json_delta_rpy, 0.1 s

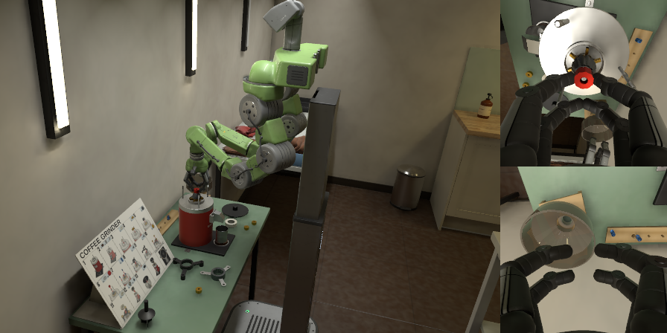R 473 -270 920, 26 0 -97, 0 100 0, 24, tips 18 -20 130, 18 20 131, -18 20 131, -18 -20 131. L 386 -12 981, 2 -14 -99, 99 14 0, 17, tips 19 17 146, 18 -17 146, -18 -6 142, -18 5 142. Base. Camera -216 1537 1811, 21 -89 -40, -96 -26 7

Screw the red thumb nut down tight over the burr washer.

{"left": {"position": {"x": -3.9, "y": 1.2, "z": -0.4}, "rotation": {"roll": 0.0, "pitch": -0.1, "yaw": -13.0}, "grip": 0.02}}
